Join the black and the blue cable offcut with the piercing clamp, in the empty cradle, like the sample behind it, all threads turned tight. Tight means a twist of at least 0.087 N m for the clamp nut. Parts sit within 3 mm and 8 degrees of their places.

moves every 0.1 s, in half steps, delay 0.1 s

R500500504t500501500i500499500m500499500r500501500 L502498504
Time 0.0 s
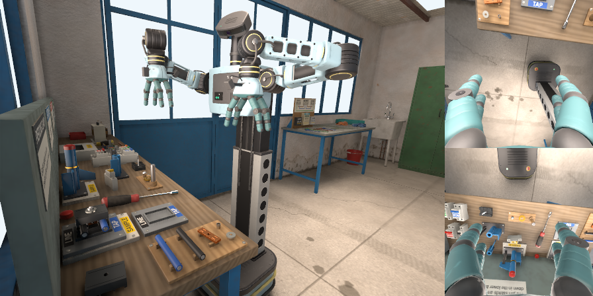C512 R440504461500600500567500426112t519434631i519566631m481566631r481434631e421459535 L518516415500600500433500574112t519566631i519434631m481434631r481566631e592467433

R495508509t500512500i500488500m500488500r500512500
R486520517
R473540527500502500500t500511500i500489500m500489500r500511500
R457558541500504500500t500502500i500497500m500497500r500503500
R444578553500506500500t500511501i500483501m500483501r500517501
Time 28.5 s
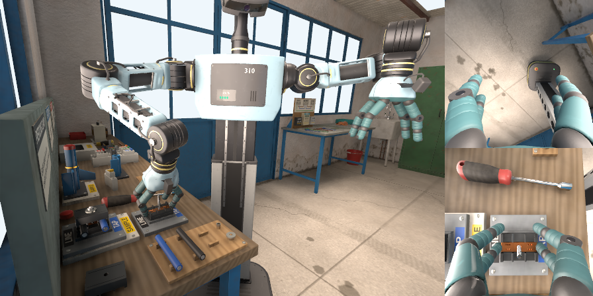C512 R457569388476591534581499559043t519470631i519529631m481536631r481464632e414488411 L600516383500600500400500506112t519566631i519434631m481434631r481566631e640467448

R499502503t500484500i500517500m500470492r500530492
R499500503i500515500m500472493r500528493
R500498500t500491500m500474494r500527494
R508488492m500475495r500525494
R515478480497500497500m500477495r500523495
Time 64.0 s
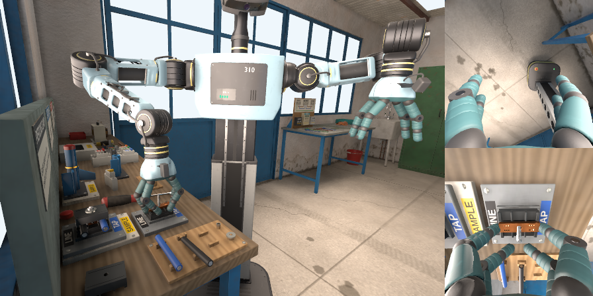C512 R462568381507599492581499559056t518465631i519537631m481516627r481485627e400480424 L600516383500600500400500506112t519566631i519434631m481434631r481566631e640467448

hold
R499506503
hold
hold
hold
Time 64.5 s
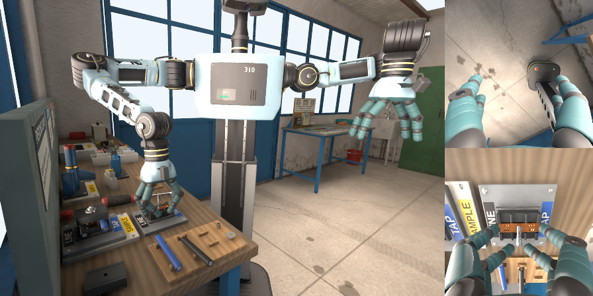C512 R462570381507599492581499559056t518465631i519537631m481516627r481485627e400481424 L600516383500600500400500506112t519566631i519434631m481434631r481566631e640467448

Rt500515498i499477496
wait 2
Rt500507499i499488499
Rt500500499i500499500
Rt500498500i500502500m500502500r500498500
Rt500496500i500504500m500505500r500495500
Rt500490500i500510499m500518502r500482502
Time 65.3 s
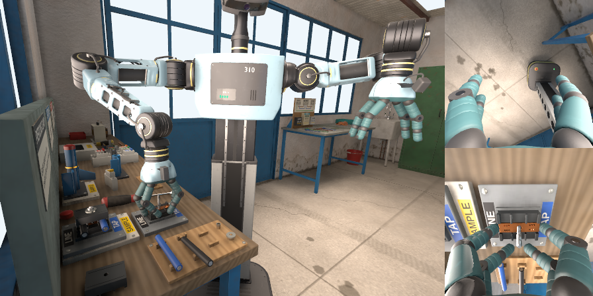C512 R462570381507599492581499559061t518463631i519539631m481516627r481484627e401481424 L600516383500600500400500506112t519566631i519434631m481434631r481566631e640467448

Rt500483500i500517500m500529504r500471504
Rt500490500i500510500m500526503r500473503
Rt500497500i500502500m500518501
Rm500509500r500491500
hold
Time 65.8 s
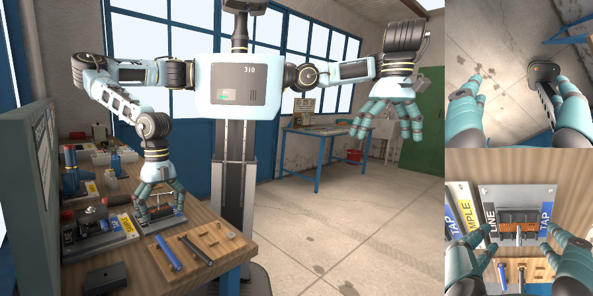C512 R462570381507599492581499559085t518450631i519551631m481546631r481455631e401481424 L600516383500600500400500506112t519566631i519434631m481434631r481566631e640467448

Rr500497500
hold
Rm500501500
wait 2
R502478499t500512500i500488500m500488500r500512500
R508456492t500513500
R524432470t500512500i500489500m500488500r500512500
R543424444t500512500i500489500m500488500r500512500
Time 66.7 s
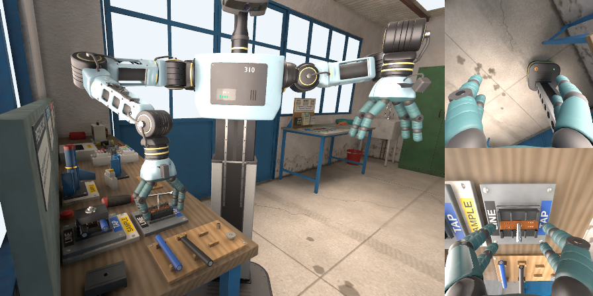C512 R462568381507599492581499559067t518459631i519542631m481541631r481459631e400480424 L600516383500600500400500506112t519566631i519434631m481434631r481566631e640467448

R567434414498500501500t500512500i500488500m500488500r500512500
R587454390t500501500i500498500m500498500r500502500
R597478379t500505499i500492499m500492499r500508499e610498406
R597498379497498499500t500503500i500495500m500496500r500504500e621510412
R585520395t500505500i500493499m500493499r500507499
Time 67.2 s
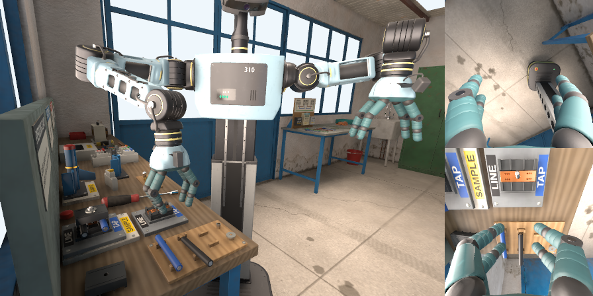C512 R475557364507599492581499559045t518470631i519531631m481530631r481470631e412477412 L600516383500600500400500506112t519566631i519434631m481434631r481566631e640467448

R570536415t500501500i500498500m500499500r500501500
R548546444
R527548466
R511538484
R502526495
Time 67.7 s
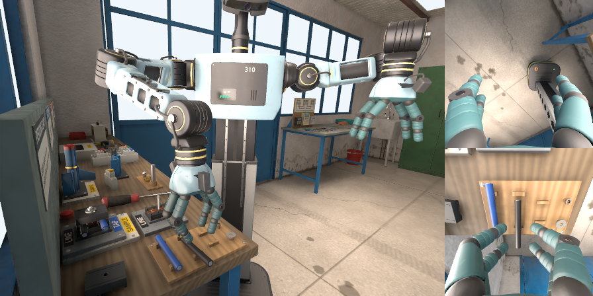C512 R488563348507599492581499559036t518474631i519526631m481525631r481474631e430483401 L600516383500600500400500506112t519566631i519434631m481434631r481566631e640467448

R498514501
hold
hold
R498502501
hold
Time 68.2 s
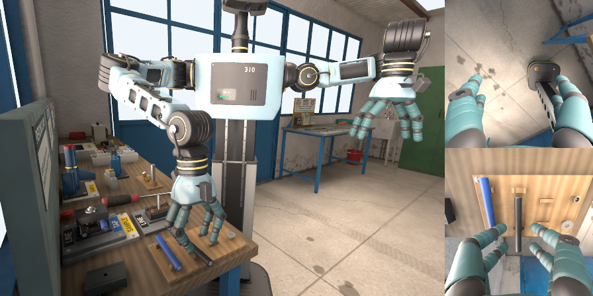C512 R489566347507599491581500559036t518474631i519526631m481526631r481474631e431485401 L600516383500600500400500506112t519566631i519434631m481434631r481566631e640467448

hold
hold
R497510503t500504500i500495500m500495500r500504500
R497520503498500501500
R497528503t500504500i500495500m500495500r500504500
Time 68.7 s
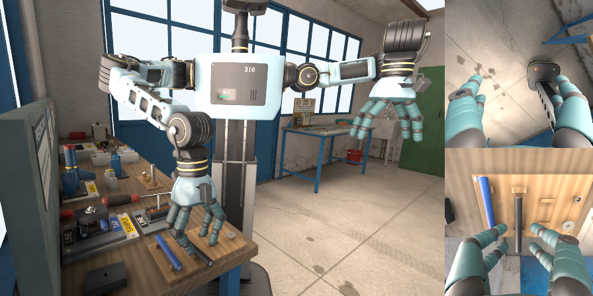C512 R489567347507599491581500559032t518476631i519524631m481524631r481476631e432485401 L600516383500600500400500506112t519566631i519434631m481434631r481566631e640467448

R497526503t500504500i500495500m500495500r500504500
R497520503t500504500i500495500m500495500r500504500
R499512503t500504500i500495500m500495500r500504500
Rt500504500i500495500m500495500r500504500
Rt500504500i500495500m500495500r500504500
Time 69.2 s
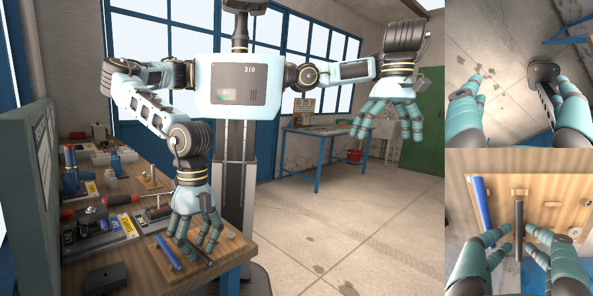C512 R488572347507599490581500559019t518482631i519517631m481516631r481481631e432487401 L600516383500600500400500506112t519566631i519434631m481434631r481566631e640467448

Rt500504500i500495500m500495500r500504500
Rt500504500i500495500m500495500r500504500
Rt500504500i500495500m500495500r500504500
Rt500499500i500501500m500501500r500504500
Rt500501499i500496498m500496498r500503499
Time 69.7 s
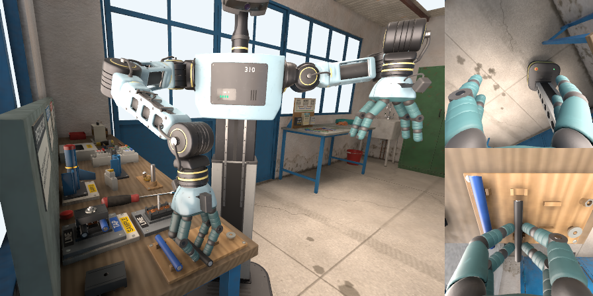C512 R489572347507599490581500559010t518486631i519512632m481512632r481486631e433488401 L600516383500600500400500506112t519566631i519434631m481434631r481566631e640467448

Rt500505498i500491496m500491496r500507497
R496500502t500508497i500486494m500486494r500512495
R496500502t500508497m500486494
hold
hold
R496482502
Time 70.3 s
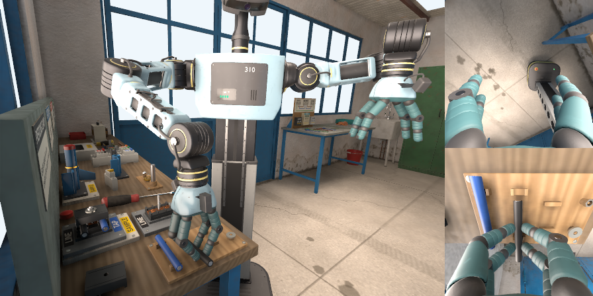C512 R488572347507599490580500559008t518487630i519511631m481511631r481487631e433488401 L600516383500600500400500506112t519566631i519434631m481434631r481566631e640467448

R496458502
R498424501503502501500e491458500
R496396506e487444499
R478384525505500502500
R454386551506500504500
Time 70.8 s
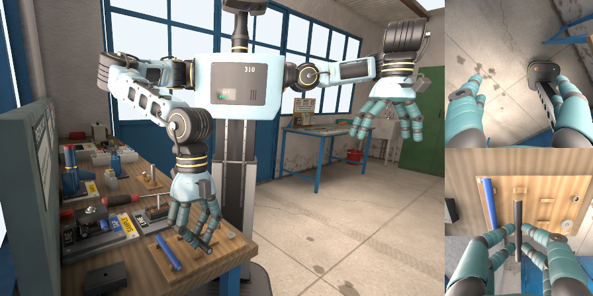C512 R488563347506599491581500559007t518487630i519511631m481511631r481487631e431482401 L600516383500600500400500506112t519566631i519434631m481434631r481566631e640467448

R424416581507500506500
R402452606507500506500
R387480621509500505500e389476581
R383496628509500505500
R389514625511500504500
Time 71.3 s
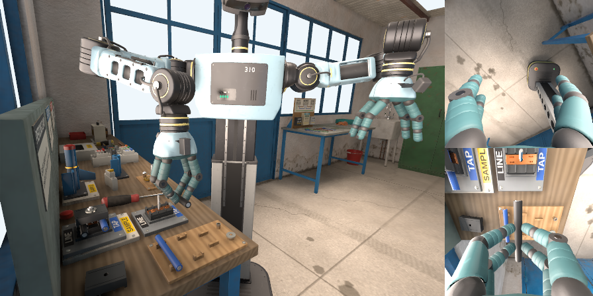C512 R474548362503600494581501559007t518487630i519511631m481511631r481487631e414473411 L600516383500600500400500506112t519566631i519434631m481434631r481566631e640467448

R401534613509500505500
R428560584508500503500
R457580552506500504500
R480582524
R491570510
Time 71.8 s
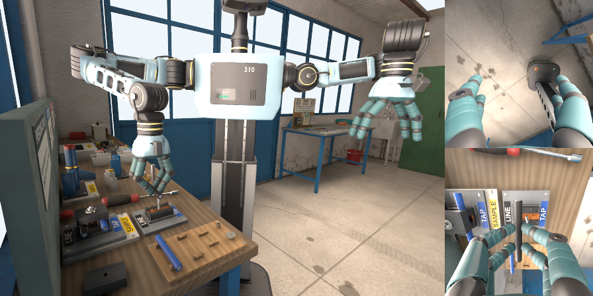C512 R457555381501600498581500559007t518487630i519511631m481511631r481487631e399476426 L599516383500600500400500506112t519566631i519434631m481434631r481566631e640467448

R498550505
R498534505
R498520505500500500500
R499514503
R501508502
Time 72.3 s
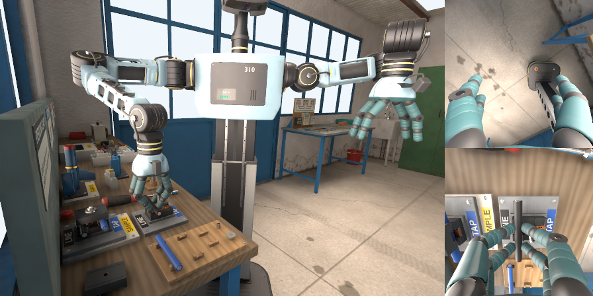C512 R456565382500600499581500559007t518487630i519511631m481511631r481487631e400480425 L600516383500600500400500506112t519566631i519434631m481434631r481566631e640467448

R500506500
hold
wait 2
Rt500505498i500491496m500490496r500508496
Rt500502500i500497499m500497499r500503499
R499500503t500499500i500501500m500501500r500499500
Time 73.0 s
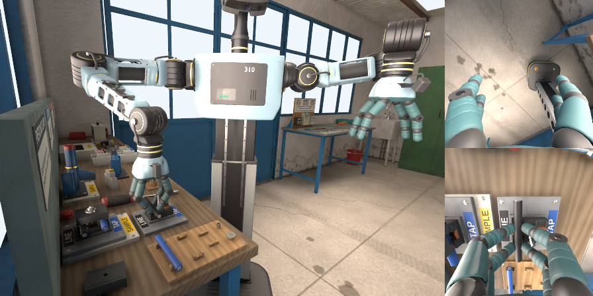C512 R456567382500600500581500559008t518487630i519511631m481511631r481487631e400480424 L600516383500600500400500506112t519566631i519434631m481434631r481566631e640467448

Rt500497500i500503500m500503500r500497500
Rt500495500i500505500m500505500r500495500
Rt500484500i500517500m500517500r500485500
Rt500487500i500515500r500487500
Rt500491500m500511500
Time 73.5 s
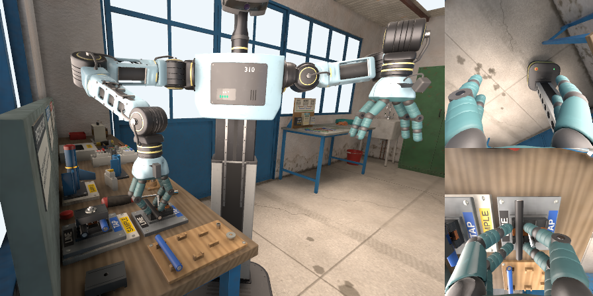C512 R456567382500600500581500559022t518480631i519518631m481518631r481481631e400480424 L600516383500600500400500506112t519566631i519434631m481434631r481566631e640467448

Rr500496500
Rm500504500
Ri500504500m500504500
Rm500505500
hold
Ri500504501
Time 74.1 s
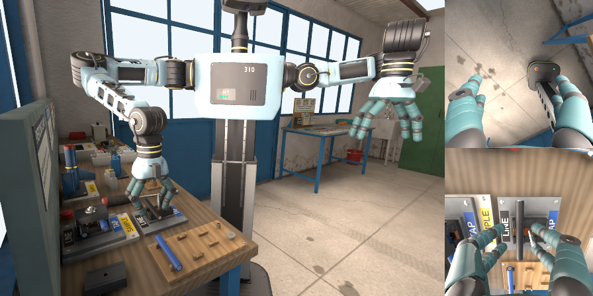C512 R456567382500600500581500559040t518471631i519527631m481527631r481472631e400480424 L599516383500600500400500506112t519566631i519434631m481434631r481566631e640467448

Ri500501500m500503500
Rm500499500
Ri500499500
hold
hold
hold
R501500502
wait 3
R499480503t500501500i500497500m500498500r500502500e498486501
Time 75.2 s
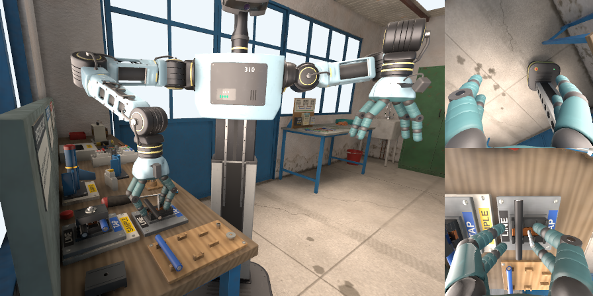C512 R456567382500600500581500559042t518471631i519530631m481530631r481472631e400480424 L600516383500600500400500506112t519566631i519434631m481434631r481566631e640467448

R499456503t500504500i500492499m500492499r500508499
R501422502t500501500i500498500m500498500r500502500
R504400498t500504500i500494499m500493499r500507499
R515390474t500501500i500498500m500498500r500502500
R529398441t500505500i500493499m500493499r500507499
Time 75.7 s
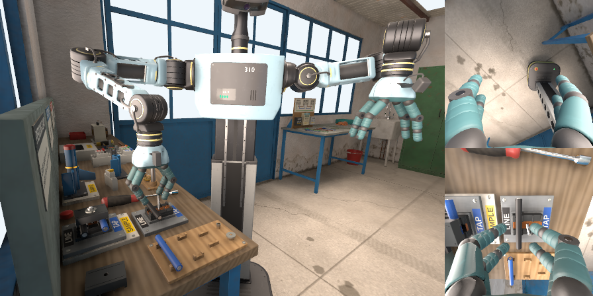C512 R456557382500600499581500559035t518474631i519525631m481525631r481476631e399476426 L600516383500600500400500506112t519566631i519434631m481434631r481566631e640467448

R550426404t500499501i500502501m500502501r500497501e559468430
R564458378
R573484363t500498500r500495501
R574502360
R563538385
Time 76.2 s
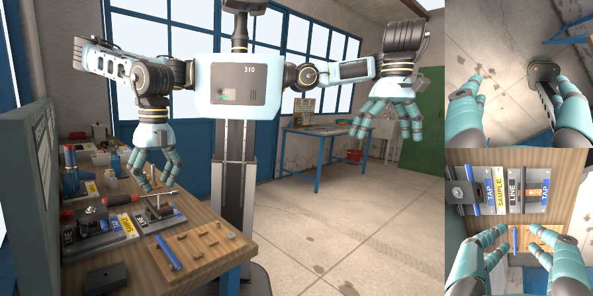C512 R465544364500600500581500559034t518475631i519524631m481524631r481476631e410471414 L600516383500600500400500506112t519566631i519434631m481434631r481566631e640467448

R546572415497502499500e591540443
R527596451
R511600475
R503588492
R497570499
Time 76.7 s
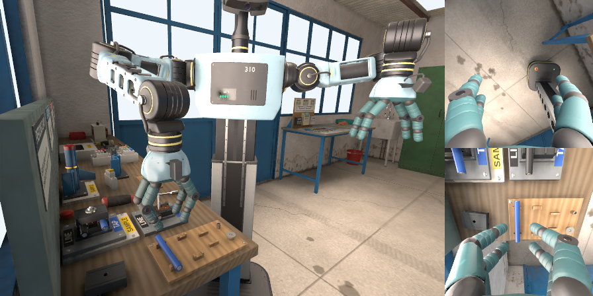C512 R474556347500600501581499558034t518475631i519525631m481525631r481475631e426479403 L600516383500600500400500506112t519566631i519434631m481434631r481566631e640467448

R496548502
R497528503
R499514503
R499508503
hold
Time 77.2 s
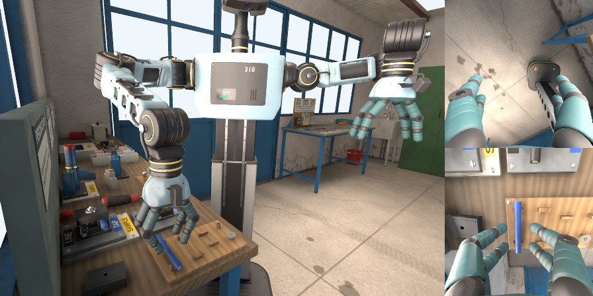C512 R474566347500600500581500558034t518475631i519525631m481525631r481475631e428484402 L600516383500600500400500506112t519566631i519434631m481434631r481566631e640467448

hold
hold
hold
R497512503t500505500i500494500m500495500r500505500
R495522502500498500500
R495528502t500505500i500494500m500494500r500505500
